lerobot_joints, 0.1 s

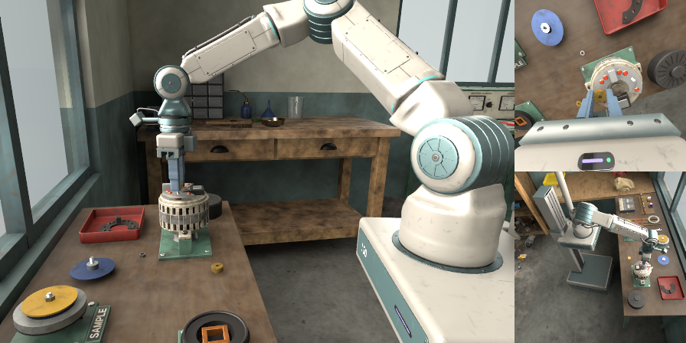R joints 59 49 54 93 -44 62 -168, 560 -224 162, 0 0 -100, -7 -100 0, 22. Torso joints 524. Base. Camera 367 554 412, 2 -96 -27, -100 -2 2
{"j1.pos": 59.2, "j2.pos": 48.6, "j3.pos": 54.0, "j4.pos": 93.5, "j5.pos": -43.6, "j6.pos": 61.5, "j7.pos": -168.3, "grip.pos": 20, "t1.pos": 524.0, "forward.pos": 0.0, "left.pos": 0.0, "turn_left.pos": 0.0}

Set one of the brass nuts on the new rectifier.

{"j1.pos": 59.1, "j2.pos": 48.9, "j3.pos": 53.6, "j4.pos": 93.7, "j5.pos": -44.0, "j6.pos": 60.9, "j7.pos": -168.1, "grip.pos": 0, "t1.pos": 524.0, "forward.pos": 0.0, "left.pos": 0.0, "turn_left.pos": 0.0}
